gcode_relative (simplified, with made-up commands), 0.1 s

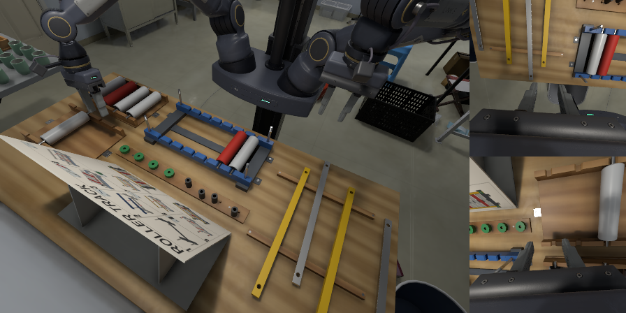R 616 -324 919, 14 18 -97, 3 -98 -18, 50. L 406 296 1060, 0 -1 -100, 2 -100 1, 36. Camera 878 279 1372, -57 -27 -77, -50 86 7

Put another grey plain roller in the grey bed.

T1 G91 G1 X9.2 Y-22.6 Z-4.4 A-1.8 B-0.6 C0.1 S49.9
T2 G91 G1 X0.1 Y-0.3 Z0.1
